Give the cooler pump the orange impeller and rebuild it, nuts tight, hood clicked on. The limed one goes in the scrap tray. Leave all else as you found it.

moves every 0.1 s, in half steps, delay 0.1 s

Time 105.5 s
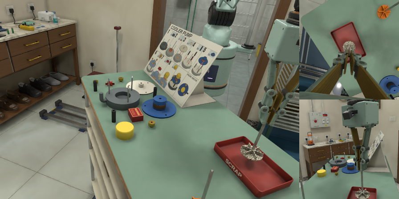C530 R587578375499600501402499522006e599442480

R502500497
hold
hold
R500508500
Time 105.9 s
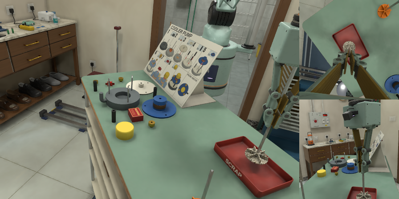C530 R588578375500600500403500525006e599442480

R500518500
R500532500
R500538500
R500534500
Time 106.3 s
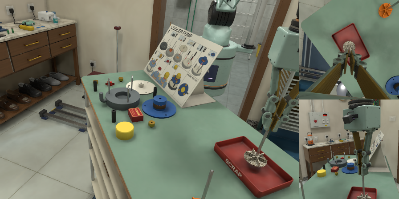C530 R588582375500600500403500525006e598443479

R500522500
R500510500
R500504500500500500520
hold
